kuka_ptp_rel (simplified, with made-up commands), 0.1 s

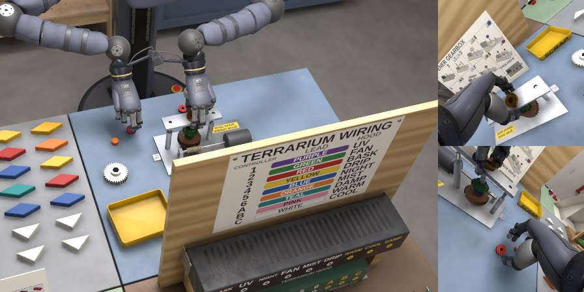R joints 78 66 -91 127 43 -71 75, 486 -248 57, 0 0 -100, 100 -7 0, 39, tips 15 20 125, 24 74 125, 7 74 125, -10 40 66, -22 39 59. L joints 86 2 -85 80 48 -83 74, 593 -104 130, 2 0 -100, -100 7 -2, 39, tips 15 -19 124, 24 -72 126, 7 -73 125, -10 -41 57, -22 -41 52. Torso joints 625. Camera 1674 -745 1571, -52 36 -78, 43 89 13

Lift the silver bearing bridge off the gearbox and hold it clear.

R: GRIP(39.7)
L: GRIP(24.1)
